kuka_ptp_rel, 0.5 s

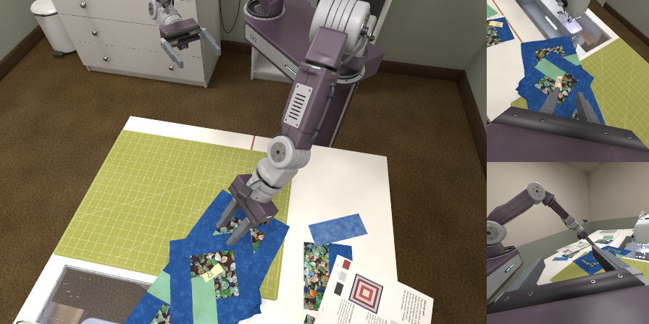R joints 20 49 112 71 92 16, 399 -46 1046, 2 100 -7, 100 -2 4, 110. L joints 30 51 88 61 20 93, 585 395 894, 56 -3 -83, -4 -100 0, 39. Torso joints 662. Camera 718 652 1593, -33 -48 -82, -83 56 1

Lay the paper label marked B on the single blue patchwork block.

END
